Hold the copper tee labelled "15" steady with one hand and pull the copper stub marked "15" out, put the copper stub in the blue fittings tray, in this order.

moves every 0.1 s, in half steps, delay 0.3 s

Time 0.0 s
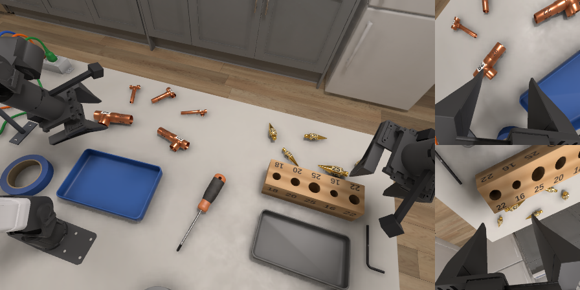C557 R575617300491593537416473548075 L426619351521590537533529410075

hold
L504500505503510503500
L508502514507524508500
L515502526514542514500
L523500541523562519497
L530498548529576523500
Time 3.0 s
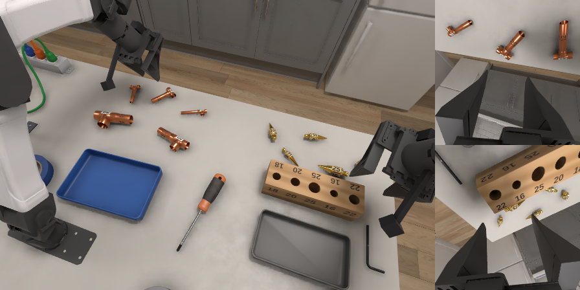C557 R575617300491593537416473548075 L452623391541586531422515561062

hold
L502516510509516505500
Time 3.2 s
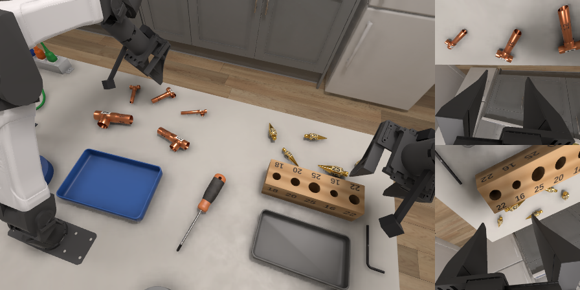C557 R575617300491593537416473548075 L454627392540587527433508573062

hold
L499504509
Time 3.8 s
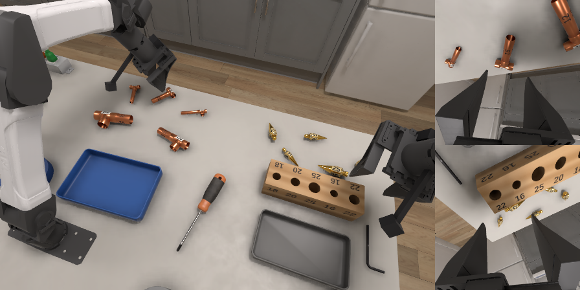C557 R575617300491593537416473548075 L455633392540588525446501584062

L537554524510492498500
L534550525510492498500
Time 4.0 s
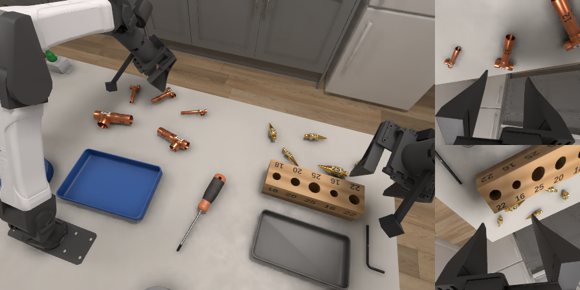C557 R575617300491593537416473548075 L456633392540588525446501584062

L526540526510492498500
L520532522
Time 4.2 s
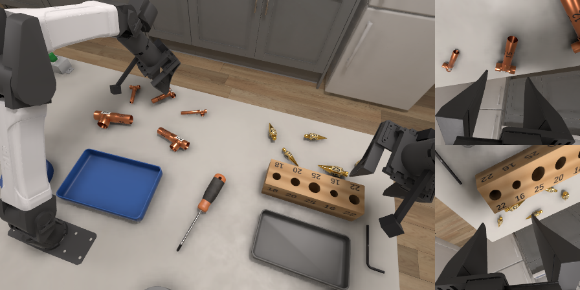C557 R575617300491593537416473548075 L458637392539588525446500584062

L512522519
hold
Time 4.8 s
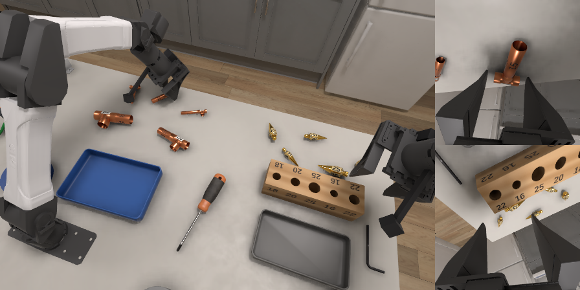C557 R575617300491593537416473548075 L463644395539587529444497583062

L503508507502498499463
hold
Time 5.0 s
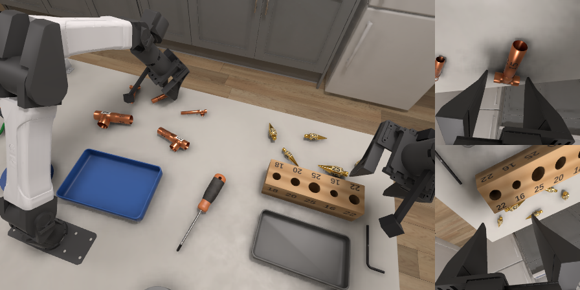C557 R575617300491593537416473548075 L463644395539587530444497582054

hold
R478496504504502505497 L504490505
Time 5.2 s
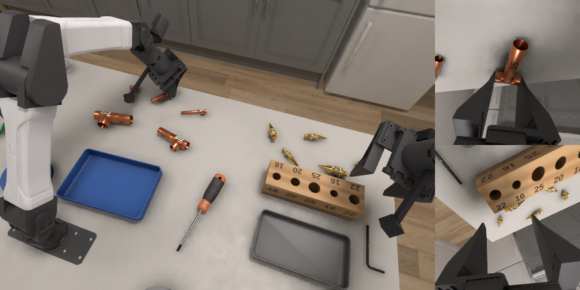C557 R575617300491593537416473548075 L463644395539587530443497582038

R453490512506502509492 L507470502499498498500
R421482523510506515500 L515444488495492493500
R396474535515508522495 L523422467487488490500
R378470540519512527500 L537410440477480485500
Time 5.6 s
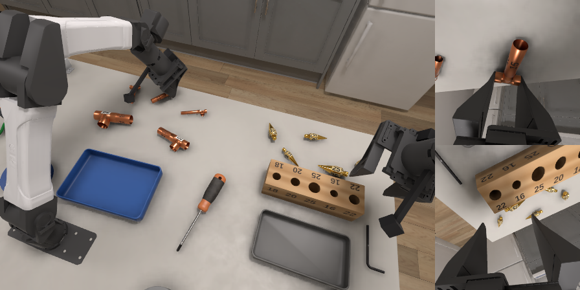C557 R575617300491593537416473547072 L463644395539587530443497582038

R370466541521514531495 L552406419468476480500
R365464545521516531500 L563422400462470474500
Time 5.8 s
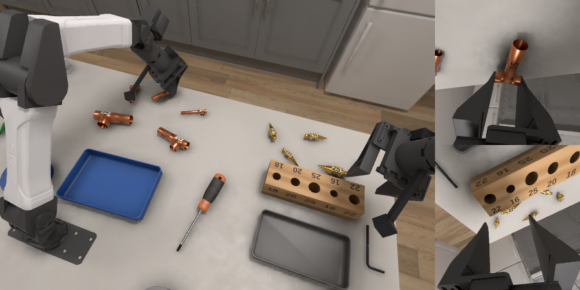C557 R570616301489592537416471546067 L464641396540586531443497582038

R366462547521516532495 L572440383457466472500
R365462551521516532500 L579458374454464471500
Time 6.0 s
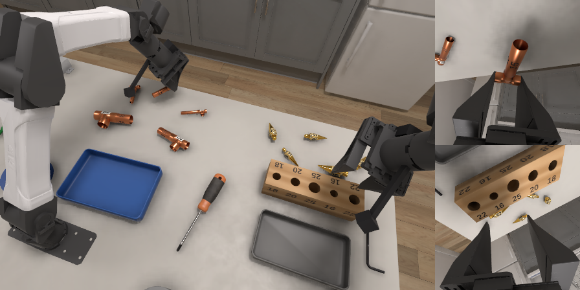C557 R562615303485590541418466545062 L466635394541586531441499581038

R368462552521518532495 L585470372453462469500
R369460554521518532500 L589474372455462468500
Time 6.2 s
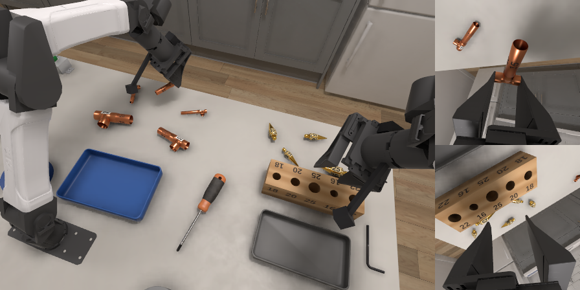C557 R552613305480587545420459545057 L471628389544585528437507578038

R369458556521520532496 L592474373456460466500
R377460558523520530500 L595472381460460464500
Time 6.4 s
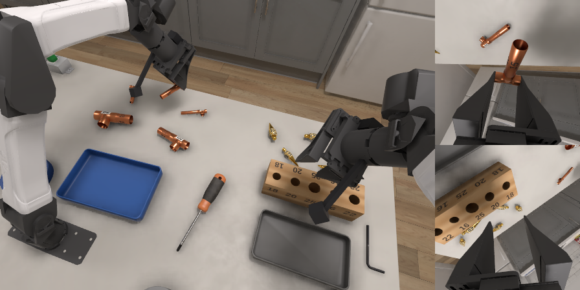C557 R542611308475584549424452544052 L476624381548585524433518572038

R383462557523522530497 L596468389462460463500
R396470558524522529500 L591468404467462466500
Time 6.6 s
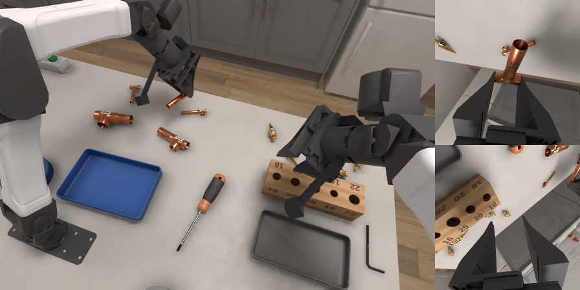C557 R531609310470580552428445542047 L481623370550584518429529565038

R410480561525522531500 L583468422470464469500
R432490561524520529500 L563472452
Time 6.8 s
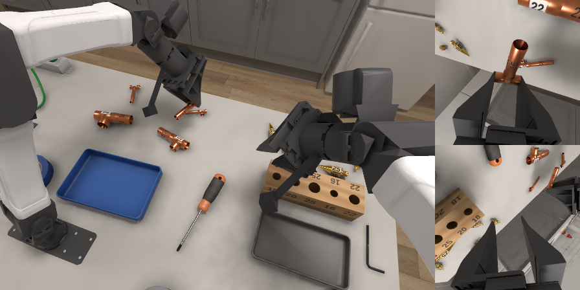C557 R521607313465575556433439541043 L486622360554583513427539556038

R452494558524518527500 L541478479486480482500
R472492548
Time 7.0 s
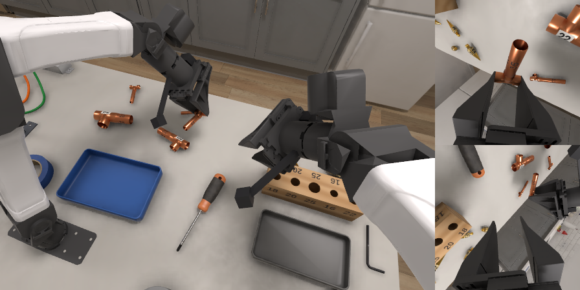C557 R512605315462571559438433540040 L492621351558580511426548547038

R485486538
hold
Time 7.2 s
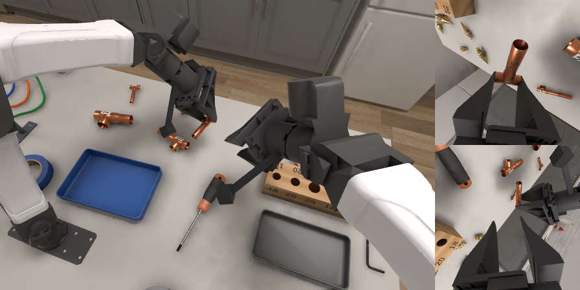C557 R506606318460567563444428540040 L497620346562578510425554538038

hold
R491506521504506505500
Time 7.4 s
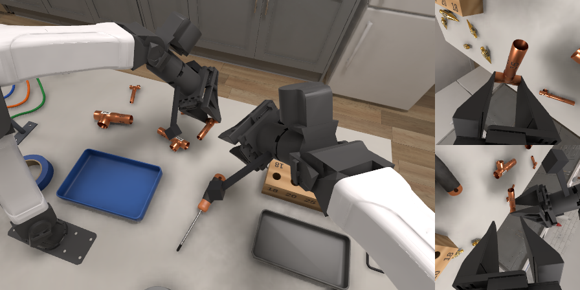C557 R504607320458562566449424539040 L499619345563577511425557534038

R482522526502506506500
R472540539499508509500 L506492498
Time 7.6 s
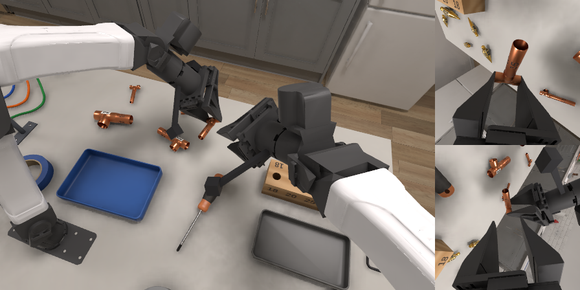C557 R503606322458559569451421538040 L499619345564576511425558533038

R467544547500510511500
R464540555502510510500
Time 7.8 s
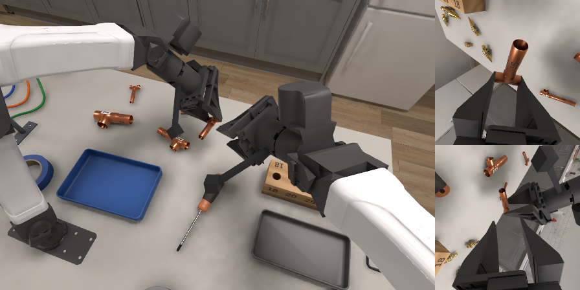C557 R503605323458558570452421537040 L499619345564576511425558533038

R464532555504510511500
R468520549
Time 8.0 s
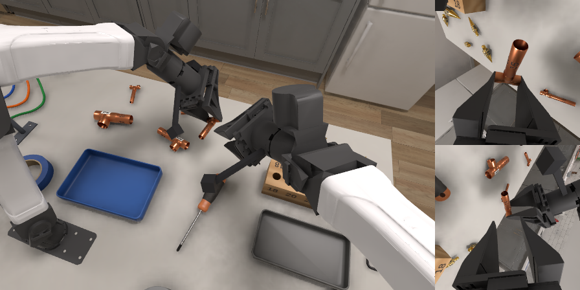C557 R501609324458559569453421539040 L499619345564576511425558533038

R474510543
R481498533
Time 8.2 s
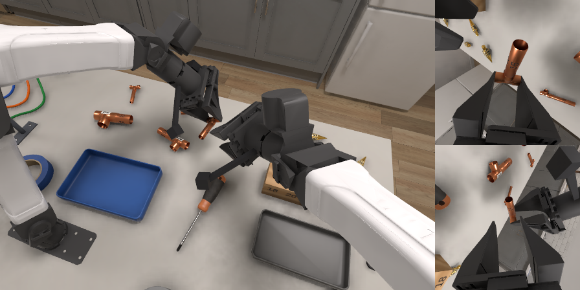C557 R498614327458560568454421541040 L499619345564576511425558533038

hold
hold
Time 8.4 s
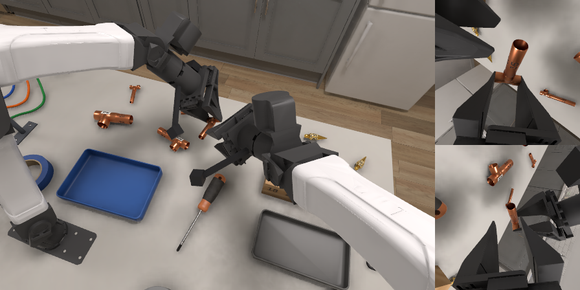C557 R496617330458560568456421542040 L499619345564576511425558533038

R499490513
R500494511503504501497
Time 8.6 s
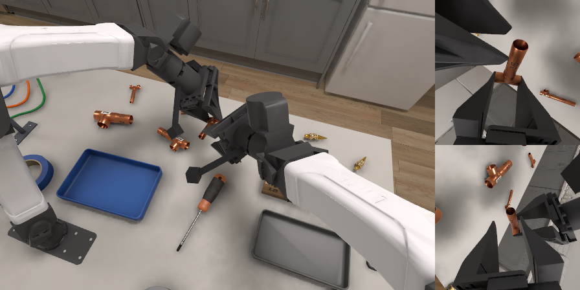C557 R494619332458559569457420542040 L499619345564576511425558533038

R496498512502502499500
R493502516504500499496
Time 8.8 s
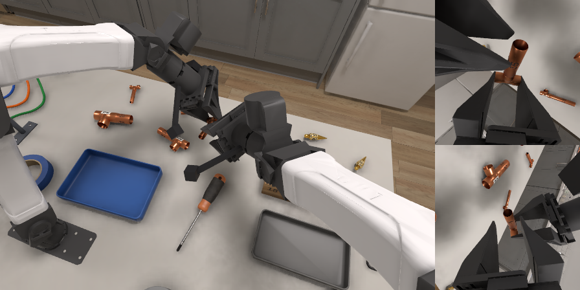C557 R494618333458558570458419541040 L499619345564576511425558533038

R490506519503498497500
R488508520502496495500
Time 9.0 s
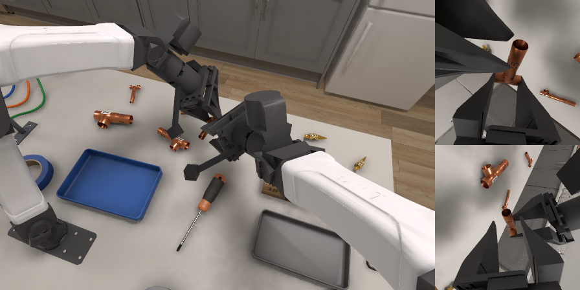C557 R494618333458557570458419541037 L499619345564576511425558533038

R488506520504496494500
R490504517504496494500
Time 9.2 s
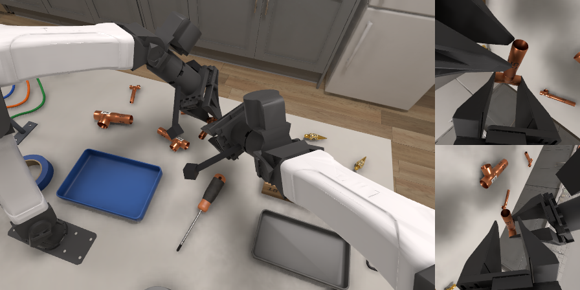C557 R493618334458557570458419541033 L499619345564576511426558533038

hold
hold
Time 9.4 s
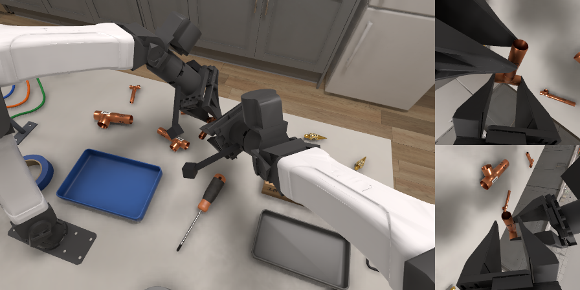C557 R492619335458558570457419541033 L499619345564576511426558533038

hold
R500498506504500499467
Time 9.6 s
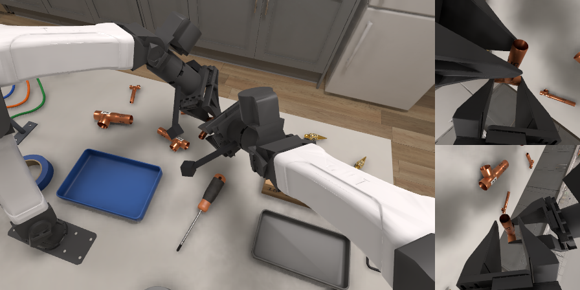C557 R491619336457558569456420540033 L499619345564576511426558533038

hold
hold
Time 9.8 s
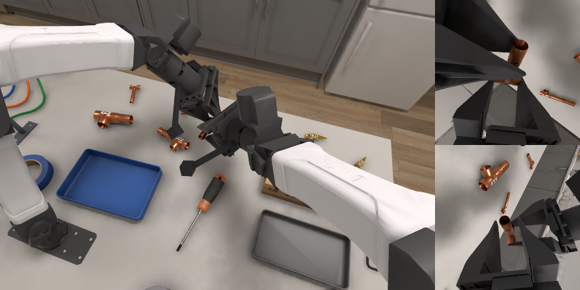C557 R491620336457558569455420540033 L499619345564576511426558533038

hold
hold
